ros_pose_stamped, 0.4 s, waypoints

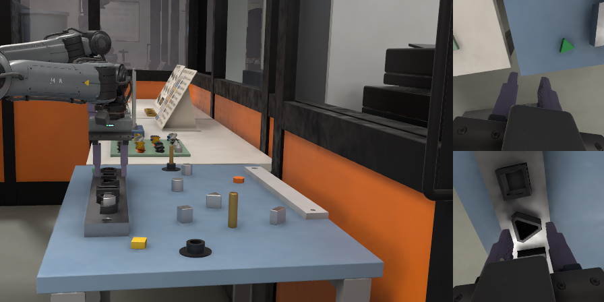R 309 0 65, 0 0 -100, 98 -18 0, 48. L 328 356 148, 0 1 -100, -50 -86 -1, 30. Base. Camera 100 -1255 333, 36 92 -17, 93 -36 3
right_pose: {position: {x: 0.3092, y: -0.0002, z: 0.0652}, orientation: {x: 0.767, y: 0.642, z: 0.000, w: 0.002}}
right_gripper: {position: 0.0481}
left_pose: {position: {x: 0.3278, y: 0.3561, z: 0.1478}, orientation: {x: -0.965, y: 0.262, z: -0.002, w: 0.003}}
left_gripper: {position: 0.0304}
base: {forward: 0.0000, left: 0.0000, turn_left: 0.000}

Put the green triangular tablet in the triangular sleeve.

right_pose: {position: {x: 0.3128, y: -0.0612, z: 0.1162}, orientation: {x: 0.810, y: 0.587, z: -0.001, w: -0.001}}
left_pose: {position: {x: 0.3169, y: 0.2802, z: 0.0970}, orientation: {x: -0.972, y: 0.233, z: -0.002, w: 0.000}}
left_gripper: {position: 0.0461}
base: {forward: 0.0000, left: -0.0002, turn_left: 0.000}
